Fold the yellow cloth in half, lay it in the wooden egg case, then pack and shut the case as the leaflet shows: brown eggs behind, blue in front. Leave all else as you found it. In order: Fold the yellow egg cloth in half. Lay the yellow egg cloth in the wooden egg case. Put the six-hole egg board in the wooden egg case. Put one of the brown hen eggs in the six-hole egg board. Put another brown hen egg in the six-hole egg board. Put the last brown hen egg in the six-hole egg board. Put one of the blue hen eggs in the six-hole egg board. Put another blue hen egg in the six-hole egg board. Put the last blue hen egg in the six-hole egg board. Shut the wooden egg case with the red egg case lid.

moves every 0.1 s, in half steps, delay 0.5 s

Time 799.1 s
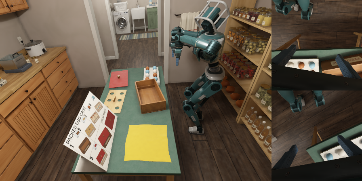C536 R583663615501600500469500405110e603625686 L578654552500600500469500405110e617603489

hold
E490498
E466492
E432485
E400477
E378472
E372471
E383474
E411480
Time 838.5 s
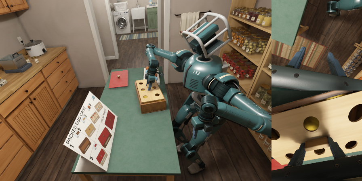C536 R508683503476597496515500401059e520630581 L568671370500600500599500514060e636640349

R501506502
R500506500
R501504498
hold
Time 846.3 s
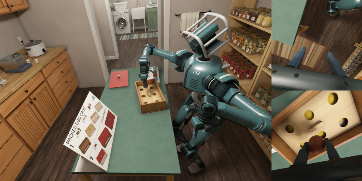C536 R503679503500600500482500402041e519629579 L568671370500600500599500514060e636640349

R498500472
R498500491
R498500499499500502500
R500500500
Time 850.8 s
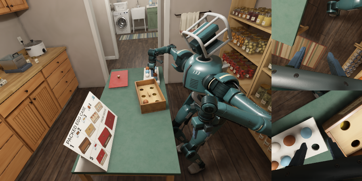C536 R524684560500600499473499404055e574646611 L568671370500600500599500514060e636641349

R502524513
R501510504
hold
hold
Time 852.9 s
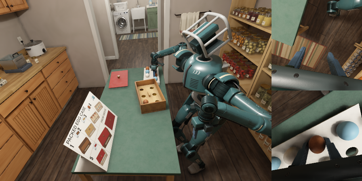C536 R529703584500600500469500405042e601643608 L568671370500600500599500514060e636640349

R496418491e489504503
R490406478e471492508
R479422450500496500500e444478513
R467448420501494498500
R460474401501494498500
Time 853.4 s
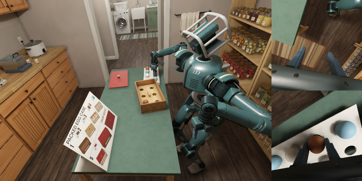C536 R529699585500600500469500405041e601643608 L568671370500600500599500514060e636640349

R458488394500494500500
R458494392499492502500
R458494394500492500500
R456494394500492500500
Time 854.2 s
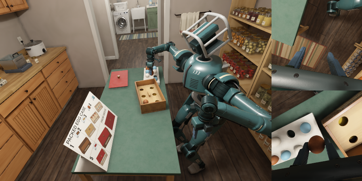C536 R518680555500600501476501403041e571639610 L568671370500600500599500514060e636640349

R458494394498492499500
R457494396498492499500
R460498399500492500500
R470508423499494502500
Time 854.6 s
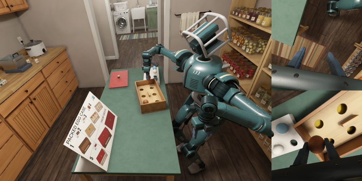C536 R509679533500600501481501402041e543639601 L568671370500600500599500514060e636640349

R481516451499496502500e472500459
R490514476e489498482
hold
hold
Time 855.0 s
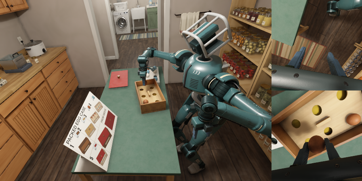C536 R500677511501600501486501401041e522638584 L568671370500600500599500514060e636641349

hold
hold
R499518502
R501540502
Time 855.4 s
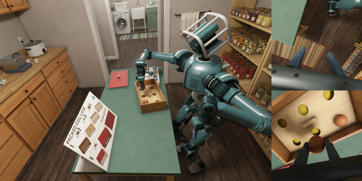C536 R497680501500600501488501401041e514638573 L568671370500600500599500514060e636640349

R501564502
R503576503500498500500
R501572502
R501556502
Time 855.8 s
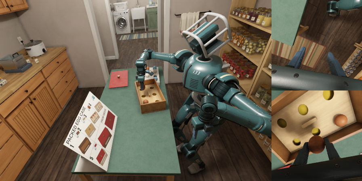C536 R497680501500600501488501401041e514638573 L568671370500600500599500514060e636641349

R501540502
R501526502
R500514500
R500506500500500500514
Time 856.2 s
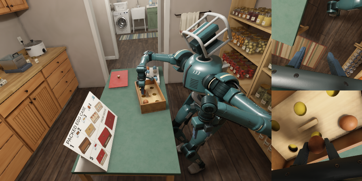C536 R497694502500600501489501401041e515643575 L568671370500600500599500514060e636641349

hold
hold
hold
hold
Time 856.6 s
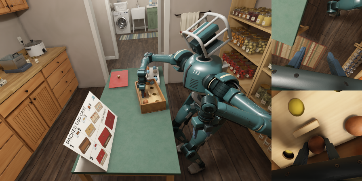C536 R497701502500600500489500401041e516647575 L568671370500600500599500514060e636641349

hold
R500474500
R501446502
R502420509500502500500
R503410520500504500500
R506428552499510502500
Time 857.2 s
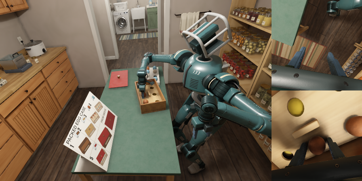C536 R497702502500600500489500401055e516647575 L568671370500600500599500514060e636641349

R511460584501514504500e555480570
R513488606501518504500e572492581
R514502610501518504500e585496581
R512508610503518505500
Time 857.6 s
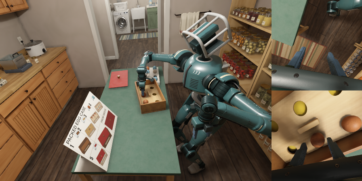C536 R497692503500600500489500401055e516643576 L568671370500600500599500514060e636641349

R513508608503518505500
R515510608503520503500
R514510610503520505500
R514508610503518505500
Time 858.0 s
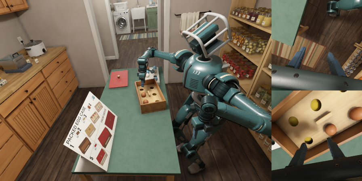C536 R499682515497600500481500402055e526639588 L568671370500600500599500514060e636641349

R514508610503518505500
R514508610503520503500
R514510610503520503500
R514508610505518506500e581500509
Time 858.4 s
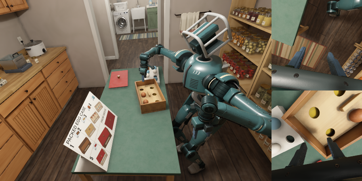C536 R502683541494600502466500406055e546640603 L568671370500600500599500514060e636641349

R516508611505518506500e576506505
R514508610503518505500
R514508610503518503500
R516510611505520504500
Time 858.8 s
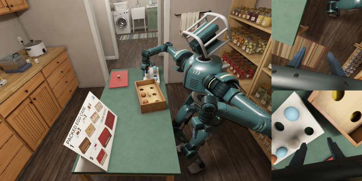C536 R504685564491599504453500411055e567639610 L568671370500600500599500514060e636641349

R515508608505520504500
R515508608505518504500e530504496
R514508604505518504500e524504496
R511506584503514503500e515504498
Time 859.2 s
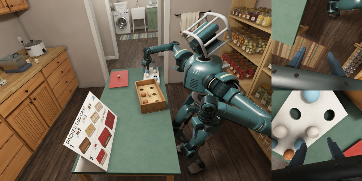C536 R507687587488599508442499418055e584640611 L568670370500600500599500514060e636640349

R509504561501510502500
R504502530
R501500511502502501500
hold
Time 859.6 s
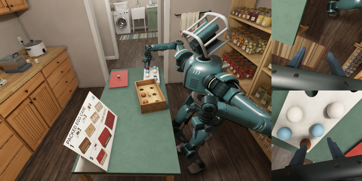C536 R510689611487598512431500427055e592639610 L568671370500600500599500514060e636641349

hold
R499516498
R498534499
R496546499
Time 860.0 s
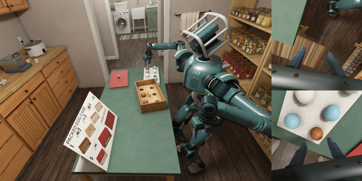C536 R512690624486598514426499433055e595639610 L568671370500600500599500514060e636640349

R496548501
R496544501e493508502
R498534499
R500518500
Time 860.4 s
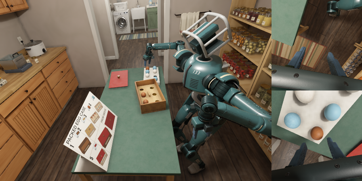C536 R512691624486598515426500433055e595639610 L568671370500600500599500514060e636640349

R500506500
hold
R500500500500500500484
hold
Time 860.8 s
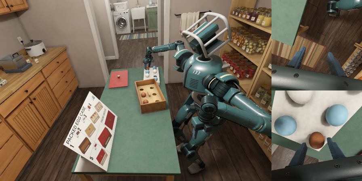C536 R511701624486598515426500433055e593640610 L568671370500600500599500514060e636640349

hold
hold
hold
hold
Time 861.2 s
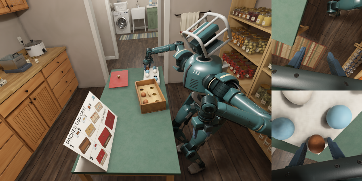C536 R511703624486598515426500433055e593640610 L568671370500600500599500514060e636641349

R502476501
R501450498
R497424482500498500500
R492416462500492500500e496502501
R484434433500486500500 L500500500
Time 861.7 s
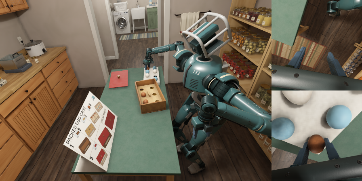C536 R511703624486598515426500433041e593640610 L568671370500600500599500514060e636641349

R478460410500482500500
R477480398500478500500
R477488393500476500500
R479492392500478500500e455504504
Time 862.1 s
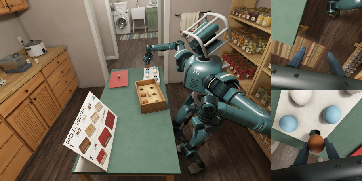C536 R511691622486598515426500432041e594639610 L568671370500600500599500514060e636641349

R477490391500478500500e445506503
R477490391500478500500e437504501
R477490393498478499500e432500497
R477490393498476499500e424502495
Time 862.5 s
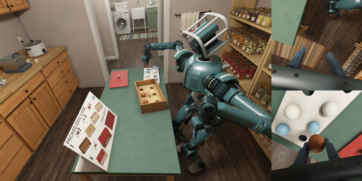C536 R507683603484598513437500422041e590639610 L568671370501600500599500514060e636641349

R479490392498476499500
R479490392500478500500
R479492392500478500500
R477490391500478500500
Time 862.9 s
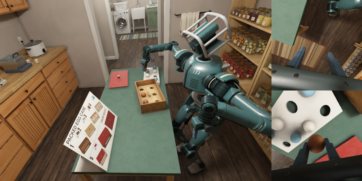C536 R503682583482598512448501414041e579639611 L568670370500600500599500514060e636640349

R477490391498478499500
R479492394498476499500
R479494400500478500500
R485504423500484500500
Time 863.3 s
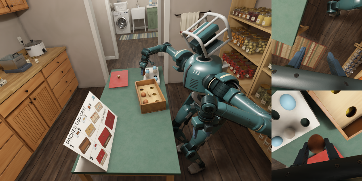C536 R498679558481598508465501406041e562639609 L568670370500600500599500514060e636641349

R490514447498490501500e463500471
R496514476498494501500e487498488
Re497496497
R500500500
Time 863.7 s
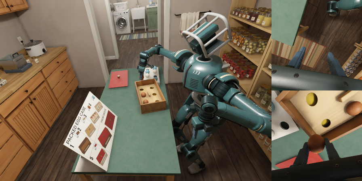C536 R494678535480598504482501402041e541640600 L568671370500600500599500514060e636641349

R500498500500500500500
R500502500
R499518502
R501538502
